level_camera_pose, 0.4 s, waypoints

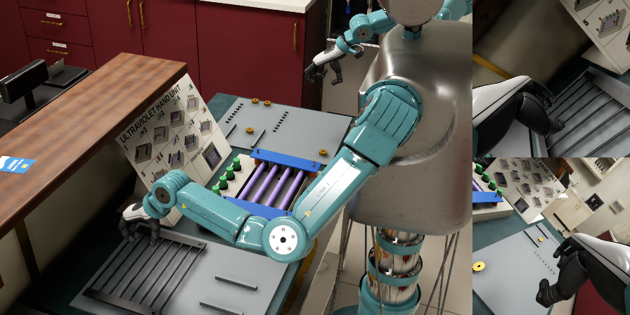R 269 867 1707, 0 100 0, -98 0 21, 34, tips 15 13 110, 15 81 111, 6 43 74. L -246 950 1055, 0 100 0, 92 0 -39, 37, tips 15 -21 124, 24 -73 125, 7 -73 125. Base. Camera 1070, -1 56 83, 100 2 0
R567717677500600500402500521034t500500500i500500500m500500500 L439737514500600500592500461037t500500500i500500500m500500500 B500500500

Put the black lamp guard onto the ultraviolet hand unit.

Rt500499500 L438750514500600500592500461038t500501500
